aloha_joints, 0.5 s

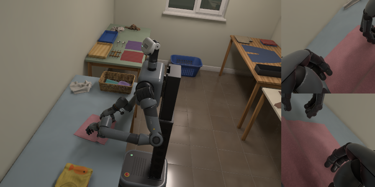R joints 8 19 -74 114 -23 -78 62, 347 79 836, 5 0 -100, 95 31 5, 51, tips 17 13 123, 27 80 125, 6 80 125, -16 80 121. L joints -29 29 11 122 -126 58 148, 391 260 869, 8 -4 -100, -90 42 -9, 40, tips 17 -18 123, 26 -75 125, 6 -75 125, -15 -75 121. Torso joints 711. Base. Camera -18 1423 2098, 7 -82 -57, -98 -15 9
[-0.511, 0.503, 0.190, 2.130, -2.206, 1.007, 2.589, 0.42, 0.017, -0.018, 0.123, 0.026, -0.075, 0.125, 0.006, -0.075, 0.125, -0.015, -0.075, 0.121, 0.137, 0.333, -1.293, 1.992, -0.394, -1.368, 1.082, 0.53, 0.017, 0.013, 0.123, 0.027, 0.080, 0.125, 0.006, 0.080, 0.125, -0.016, 0.080, 0.121, 0.711, 0.000, 0.000, 0.000]

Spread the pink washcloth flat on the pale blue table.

[-0.452, 0.501, 0.177, 2.122, -2.268, 1.061, 2.662, 0.42, 0.017, -0.018, 0.124, 0.026, -0.075, 0.124, 0.006, -0.075, 0.124, -0.015, -0.075, 0.121, 0.127, 0.300, -1.287, 1.976, -0.404, -1.415, 1.102, 0.52, 0.017, 0.013, 0.123, 0.026, 0.080, 0.125, 0.006, 0.080, 0.125, -0.015, 0.080, 0.121, 0.711, 0.000, 0.000, 0.000]
